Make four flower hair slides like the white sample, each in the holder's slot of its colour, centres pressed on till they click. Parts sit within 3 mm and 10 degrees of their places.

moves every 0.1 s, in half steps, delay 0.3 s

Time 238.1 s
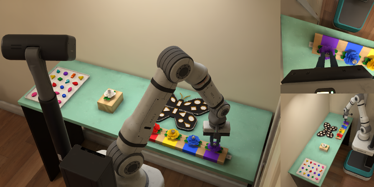C541 R565802503501600500401501510015e518668477

hold
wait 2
R500500500500500500510
R500500500500500500508
hold
hold
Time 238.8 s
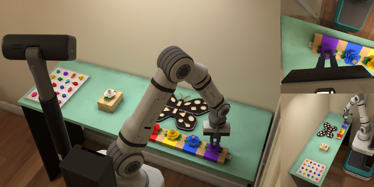C541 R565802503500600500401500510015e518668476

hold
hold
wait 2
R500486500500500500540
R500466500500502502540
R500442498500512500540
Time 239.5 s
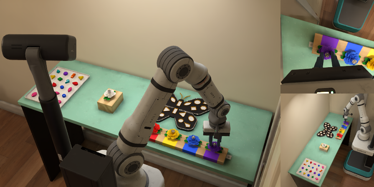C541 R565802503500600500401500510023e518668476

R499430494500522500540
R497426490500530500537
R495430488500534500500
R493438487500532500500
R492448485500526500500
